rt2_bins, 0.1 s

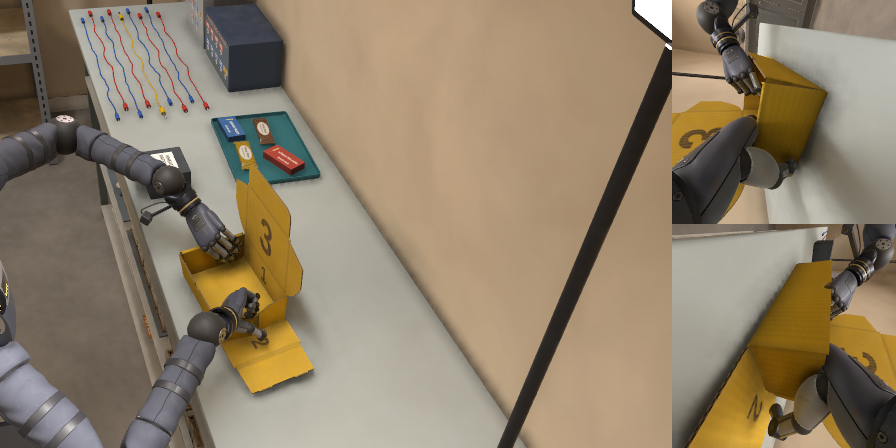R 615 -140 34, 80 0 -60, 0 100 0, 37, tips 15 11 112, 15 82 114, 6 44 74, -10 40 66, -21 39 60. L 611 92 31, 65 -8 -75, 7 100 -4, 4, tips 20 -41 123, 20 -60 124, 4 -59 124, -13 -58 121, -28 -59 109. Base. Camera 215 -1194 1260, 36 68 -64, 92 -39 10

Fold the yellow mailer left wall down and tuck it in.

0 128 128 133 128 137 131 158 128 128 128 128 128 128 128 128 128 128 128 128 128 128 128 128 128 128 128 128 128 255 128 128 128 128 128 128 128 128 128 128 128 128 128 128 128 128 128 128
